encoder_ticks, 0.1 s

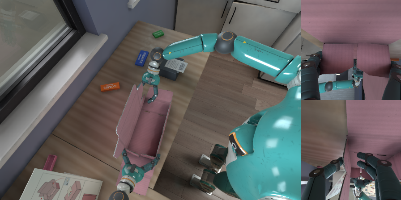R joints 92 37 -86 54 -44 59 2, 593 -9 55, -5 65 -76, -95 -26 -16, 29, tips 0 -24 145, 12 23 147, -12 23 147. L joints 55 82 -66 98 -28 44 -2, 458 233 44, 16 -83 -53, 98 19 0, 126, tips 0 92 134, 12 -73 147, -12 -73 146. Torso joints 472. Base. Camera 326 319 824, 28 -38 -88, -85 -52 -4
3095,2464,1074,2667,1551,2721,2070,29,0,-24,145,12,23,147,-12,23,147,2675,2986,1299,3159,1735,2550,2020,126,0,92,134,12,-73,147,-12,-73,146,472,0,0,2048

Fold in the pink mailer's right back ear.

3113,2537,1030,2842,1495,2618,2152,30,0,-24,146,12,23,147,-12,23,147,2668,2984,1300,3160,1733,2538,2011,126,0,71,145,12,-44,154,-12,-50,152,472,0,0,2048
